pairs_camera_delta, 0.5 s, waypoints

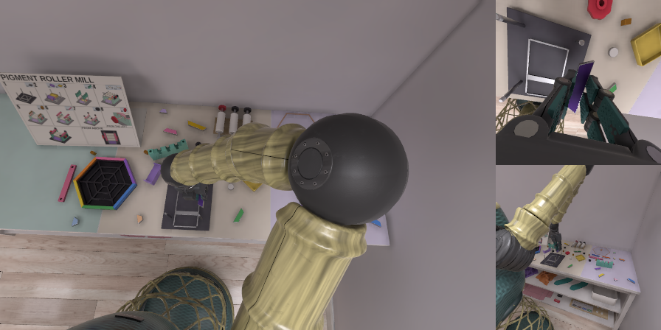R -163 96 870, 8 36 93, 99 3 -10, 18. Base. Camera 1000, 5 -35 -93

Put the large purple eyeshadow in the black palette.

position x=-191 y=-61 z=+12 rotation rx=+1.0 ry=-1.4 rz=-17.1 grip=-10 | base forward=+0 left=+0 turn_left=+0.0
